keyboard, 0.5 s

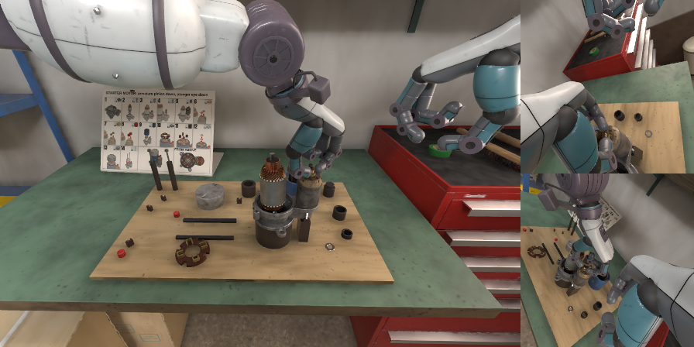R 248 138 308, 0 100 0, -52 0 86, 7, tips 24 39 134, 26 78 136, 9 54 93. L 100 239 393, -7 100 0, -81 -6 -59, 4, tips 24 -40 133, 27 -75 135, 9 -54 89. Base. Camera 435, 0 52 86, 100 0 0

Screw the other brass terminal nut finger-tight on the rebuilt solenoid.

L> d1 e2 x4 thumb 0 -5 0 index 1 5 0 middle 0 0 1
